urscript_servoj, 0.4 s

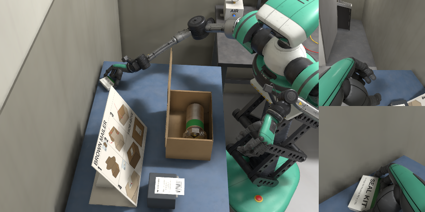R joints 56 62 -64 70 21 -43 133, 650 -540 22, 67 12 -73, 17 -99 0, 53, tips 16 0 124, 15 93 125, 6 44 64, -10 41 57, -22 41 52. L joints 61 87 -26 136 54 -85 126, 490 318 371, 70 -33 -63, -42 -91 0, 31, tips 15 -24 124, 21 -70 125, 4 -70 126, -12 -71 122, -27 -73 109. Torso joints 239. Base. Camera 1131 964 1433, -32 -62 -71, -89 45 1
servoj([0.9698, 1.0747, -1.1093, 1.2226, 0.3601, -0.7553, 2.3294]) # right
rq_move(113) # right
set_thumb([0.016, 0.000, 0.124]) # right
set_index([0.015, 0.093, 0.125]) # right
set_middle([0.006, 0.044, 0.064]) # right
set_ring([-0.010, 0.041, 0.057]) # right
set_little([-0.022, 0.041, 0.052]) # right
servoj([1.0611, 1.5118, -0.4484, 2.3669, 0.9508, -1.4760, 2.2067]) # left
rq_move(173) # left
set_thumb([0.015, -0.024, 0.124]) # left
set_index([0.021, -0.070, 0.125]) # left
set_middle([0.004, -0.070, 0.126]) # left
set_ring([-0.012, -0.071, 0.122]) # left
set_little([-0.027, -0.073, 0.109]) # left
set_torso([0.239])
set_base([0.000, 0.000, 0.0000])

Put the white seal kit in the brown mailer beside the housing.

servoj([0.9571, 1.2773, -1.1188, 1.4162, 0.5582, -0.6269, 2.0901]) # right
rq_move(152) # right
set_thumb([0.016, 0.018, 0.125]) # right
set_index([0.016, 0.075, 0.126]) # right
set_middle([0.006, 0.045, 0.063]) # right
set_ring([-0.011, 0.042, 0.056]) # right
set_little([-0.022, 0.042, 0.050]) # right
servoj([1.0610, 1.5108, -0.4487, 2.3667, 0.9496, -1.4765, 2.2067]) # left
set_thumb([0.015, -0.023, 0.124]) # left
set_index([0.021, -0.069, 0.126]) # left
set_middle([0.004, -0.069, 0.125]) # left
